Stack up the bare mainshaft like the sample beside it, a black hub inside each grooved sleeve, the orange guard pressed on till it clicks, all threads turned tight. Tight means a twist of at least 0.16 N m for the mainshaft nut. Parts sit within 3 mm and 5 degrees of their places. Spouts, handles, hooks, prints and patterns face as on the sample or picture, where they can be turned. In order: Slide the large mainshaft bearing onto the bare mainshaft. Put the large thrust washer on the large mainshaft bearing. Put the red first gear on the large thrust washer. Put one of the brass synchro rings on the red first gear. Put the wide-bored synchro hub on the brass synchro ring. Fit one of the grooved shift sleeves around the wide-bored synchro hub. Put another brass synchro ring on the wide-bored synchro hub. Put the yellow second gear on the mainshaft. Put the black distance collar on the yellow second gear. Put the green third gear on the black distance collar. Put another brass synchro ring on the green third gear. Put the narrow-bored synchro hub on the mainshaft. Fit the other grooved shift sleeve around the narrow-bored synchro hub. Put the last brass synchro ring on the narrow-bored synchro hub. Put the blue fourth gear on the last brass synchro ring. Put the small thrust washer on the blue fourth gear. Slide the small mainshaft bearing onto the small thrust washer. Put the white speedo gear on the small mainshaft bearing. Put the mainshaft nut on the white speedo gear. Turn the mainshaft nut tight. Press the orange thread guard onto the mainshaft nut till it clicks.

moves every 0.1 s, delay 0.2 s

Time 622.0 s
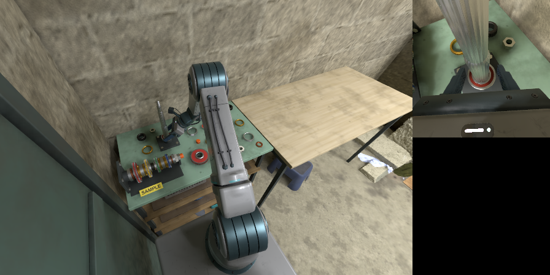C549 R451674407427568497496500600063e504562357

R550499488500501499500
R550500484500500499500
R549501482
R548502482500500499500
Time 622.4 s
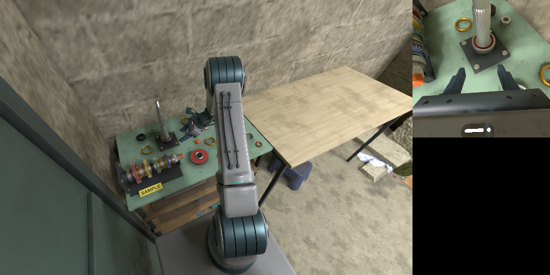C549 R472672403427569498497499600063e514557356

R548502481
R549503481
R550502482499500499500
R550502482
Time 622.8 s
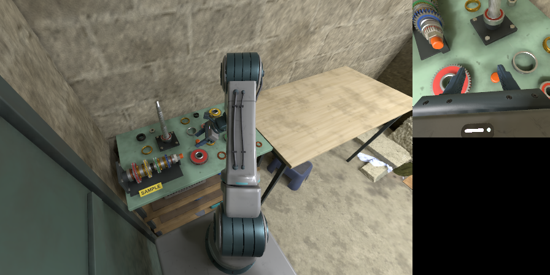C549 R493673394428569499497499600063e524555354

R549502481500500499500
R547503481
R540502484500500499500
R531501488
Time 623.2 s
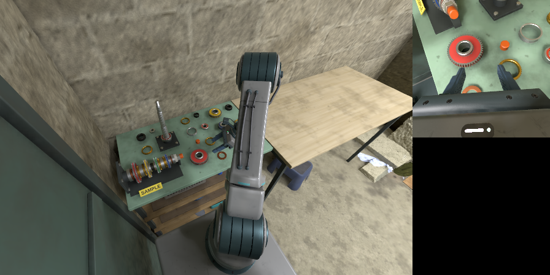C549 R515674386429570499498499600063e535554352

R517500494e504501500
R506501498
hold
hold
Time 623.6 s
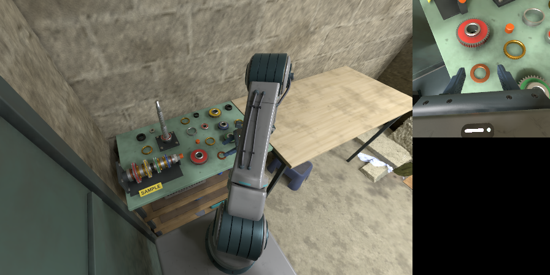C549 R523674382429571499498499600063e538554351

R496508499
R492517497
R491521497499500499500
R493520498
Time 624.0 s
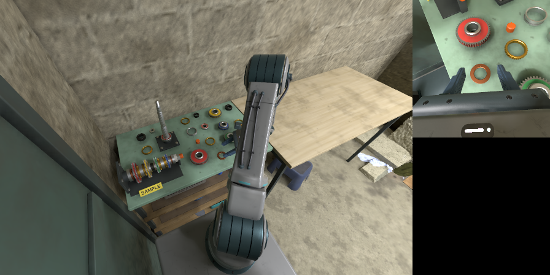C549 R521678382429571499498500600063e538556353

R496516499500500500500
R499511499
hold
hold
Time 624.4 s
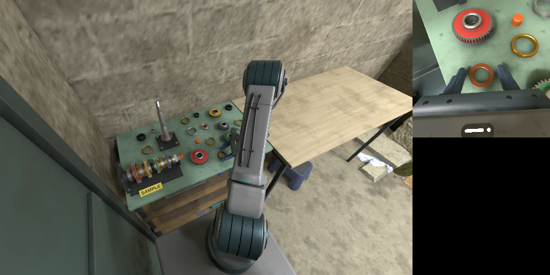C549 R519684381429571498497500600063e538561356

R500502500500500499460
R500500500500500499460
R500500500500500500460
R499497500500500500490
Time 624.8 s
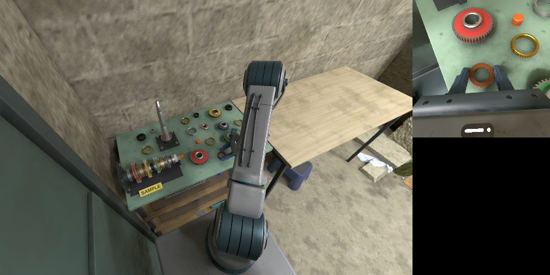C549 R520684381429571498497500600047e538561356

R495485501500500500490
R489472503500500500490
R480462507
R471458509
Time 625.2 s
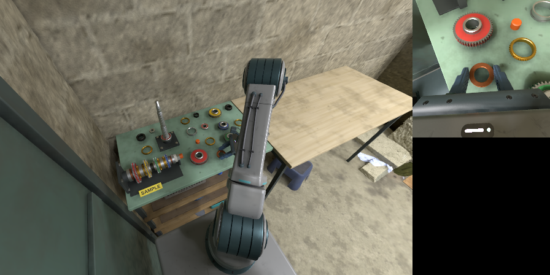C549 R517678382429571498498500600047e536556353

R465458511
R464459512
R464460512500499500500
R463460511
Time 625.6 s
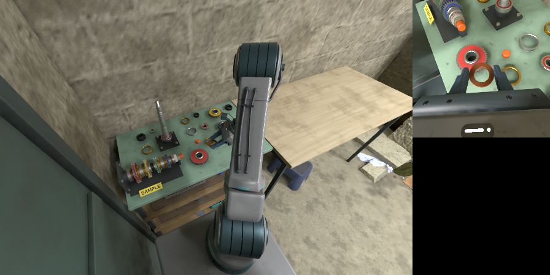C549 R504660387430571498498500600047e526544344

R463460512
R464460512
R464460512
R463460511
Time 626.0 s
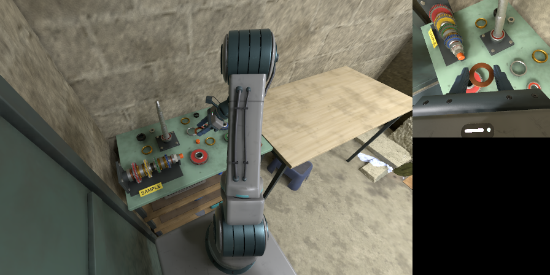C549 R488643392430571498497500600047e518536334

R463460512
R464460512
R464461512
R462463512
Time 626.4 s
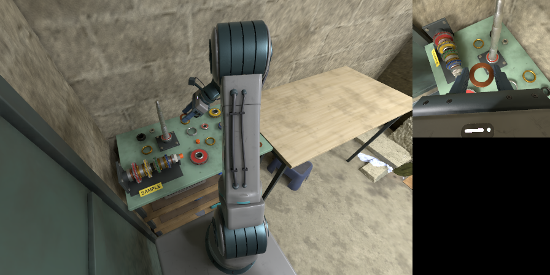C549 R472625398430571498497500600047e513531327

R458469514
R455478515
R458490514500500501500
R467499512
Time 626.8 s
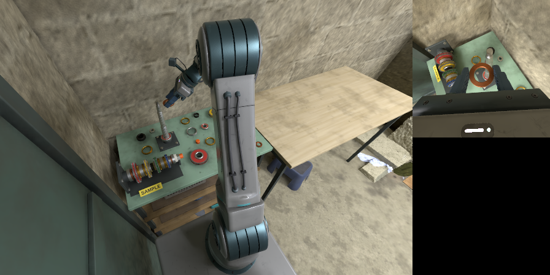C549 R454612404430571498497500600047e507531326

R482502507
R494501502
R500500499500500500500
hold
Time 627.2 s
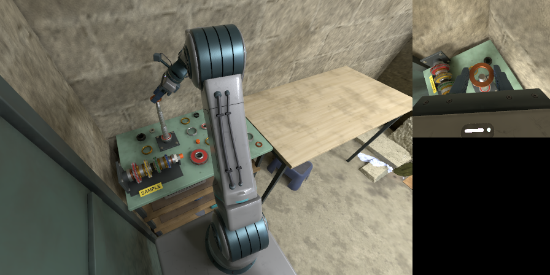C549 R444612407429571498497500600047e503534329

R501502500
R502512501
R503525501
R502538501
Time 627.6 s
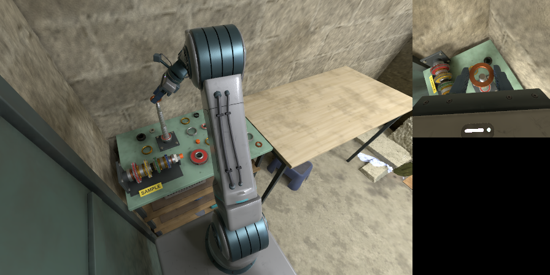C549 R445614407430571498497500600047e503534330

R501546500
R501549499
R500549500
R500547500
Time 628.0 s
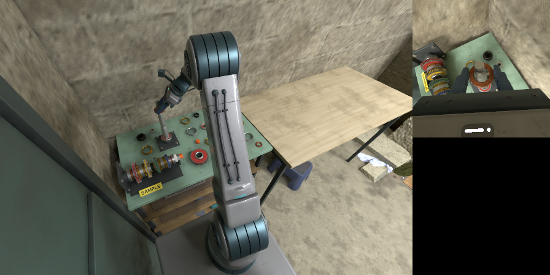C549 R445633407430571497496500600047e502540338

R501545500e495520519
R501536500e495517516
R500528500
R500529500
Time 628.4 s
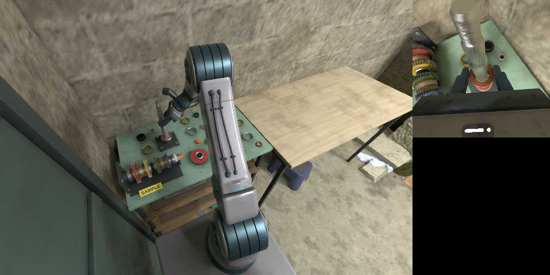C549 R445652407430571497496500600047e501548346

R502536500
R501538500500501500500
R502535500
R502526500
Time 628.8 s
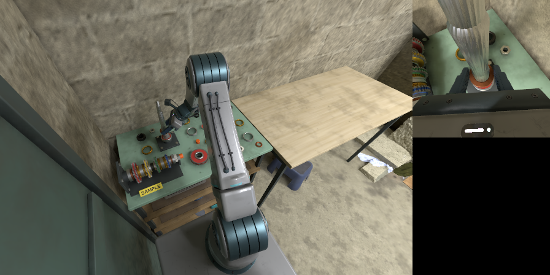C549 R445667407429571498497500600047e500557353

R502515500
R501506500
hold
hold
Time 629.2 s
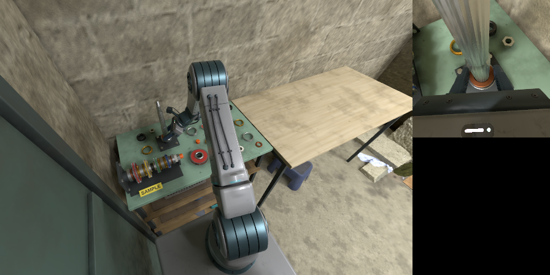C549 R445674407429570498497500600047e500561357

R500500501500500500500
hold
hold
hold
R500500500
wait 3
R500500500500500500540
R500500500500500500540
R500500500500500500540
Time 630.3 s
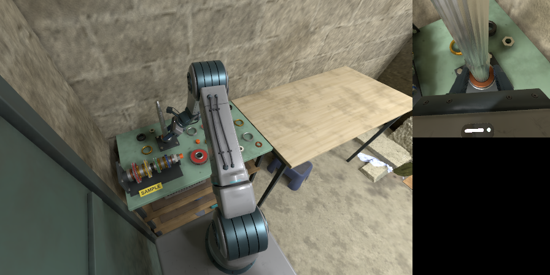C549 R445673407429570498497500600052e501561356

R500500500500500500520
hold
hold
R503500500
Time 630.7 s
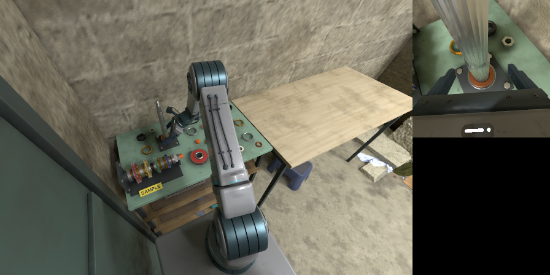C549 R445674407429570498497500600103e501561356

R516500500500500499500
R531499500
R543498498
R548497493
R548497484
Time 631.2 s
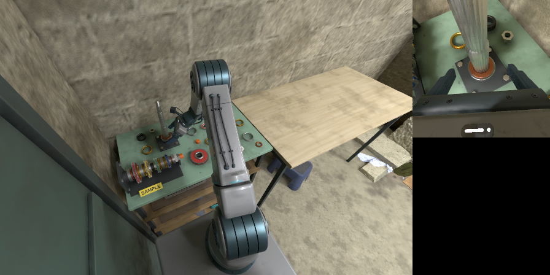C549 R454673407429571498497500600103e506559356

R546499476
R541502469
R537503465
R536503463
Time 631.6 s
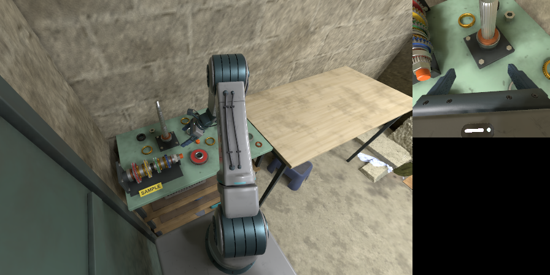C549 R475673398429571498497500600103e517554354

R534503464
R529503469
R521503477
R511502488
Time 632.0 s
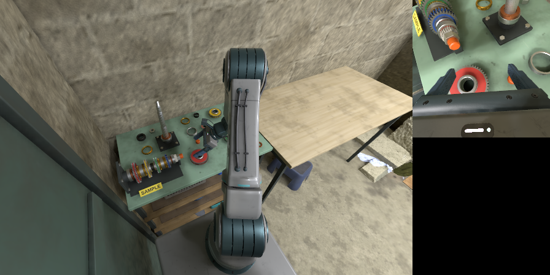C549 R489674383429570498498500600103e525550350

hold
R500500500
hold
R499502500
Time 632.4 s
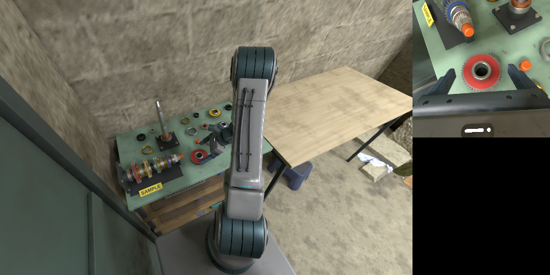C549 R494674378429570498497500600103e527550349

R494509499
R491516499500500499500
R492519499
R496518500
